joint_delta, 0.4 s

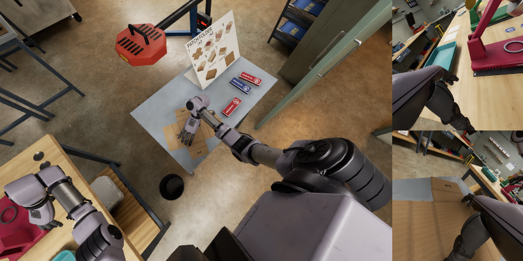R joints 15 10 76 45 -100 -109, 427 -257 -5, 6 1 -100, -32 95 -1, 96, tips 16 -38 106, 29 132 104, 5 134 105, -19 133 102, -45 125 82. L joints 40 6 51 -25 -100 117, 575 428 137, 15 -3 -99, 52 -85 11, 96, tips 15 12 123, 26 -105 124, 5 -106 125, -16 -106 122, -40 -102 103. Torso joints 652. Base. Camera 199 -40 839, 25 -26 -93, -72 -69 0

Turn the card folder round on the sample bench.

R495497504485491489500t500500500i500499500m500495504r500500500l500500500 L498500503500499499500
